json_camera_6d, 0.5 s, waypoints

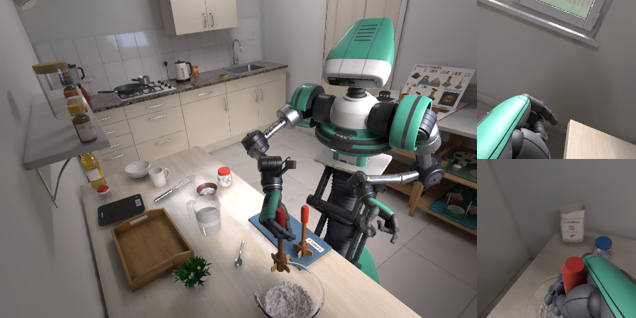R 148 220 752, 59 80 1, -68 50 -54, 0, tips 14 54 120, 22 44 123, 5 37 118, -11 43 55, -22 42 51. L 485 264 906, -32 88 -34, -89 -15 43, 38, tips 15 -10 124, 15 -83 125, 6 -43 74, -10 -40 66, -21 -39 60. Base. Camera 855, -8 -87 -49
{"right": {"position": [0.148, 0.220, 0.752], "rotation": [0.436, -0.315, -0.843, -0.676, 0.504, -0.538], "gripper": 0.000, "thumb": [0.014, 0.054, 0.120], "index": [0.022, 0.044, 0.123], "middle": [0.005, 0.037, 0.118], "ring": [-0.011, 0.043, 0.055], "little": [-0.022, 0.042, 0.051]}, "left": {"position": [0.485, 0.264, 0.906], "rotation": [-0.330, -0.443, -0.834, -0.889, -0.153, 0.432], "gripper": 0.038, "thumb": [0.015, -0.010, 0.124], "index": [0.015, -0.083, 0.125], "middle": [0.006, -0.043, 0.074], "ring": [-0.010, -0.040, 0.066], "little": [-0.021, -0.039, 0.060]}, "base": [0.000, 0.000, 0.000]}

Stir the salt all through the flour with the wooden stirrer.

{"right": {"position": [0.136, 0.144, 0.850], "rotation": [0.619, -0.442, -0.649, -0.343, 0.591, -0.730], "gripper": 0.000, "thumb": [0.012, 0.075, 0.107], "index": [0.018, 0.031, 0.115], "middle": [0.004, 0.032, 0.114], "ring": [-0.010, 0.043, 0.055], "little": [-0.022, 0.042, 0.051]}, "left": {"position": [0.485, 0.264, 0.906], "rotation": [-0.329, -0.443, -0.834, -0.889, -0.152, 0.432], "gripper": 0.038, "thumb": [0.015, -0.010, 0.124], "index": [0.015, -0.083, 0.125], "middle": [0.006, -0.043, 0.074], "ring": [-0.010, -0.040, 0.066], "little": [-0.021, -0.039, 0.059]}, "base": [0.000, 0.000, 0.000]}
